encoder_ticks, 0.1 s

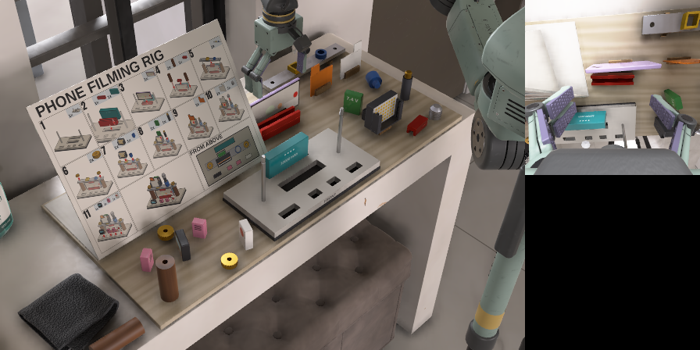R joints 40 104 -78 101 -74 98 -114, 700 104 142, 0 0 -100, -4 -100 0, 114. Torso joints 612. Base. Camera -235 953 1039, 56 -48 -68, -65 -76 0
2508,3236,1155,3202,1212,3166,752,114,612,0,0,2048

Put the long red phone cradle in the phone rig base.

2515,3206,1116,3229,1178,3127,748,114,613,0,0,2048
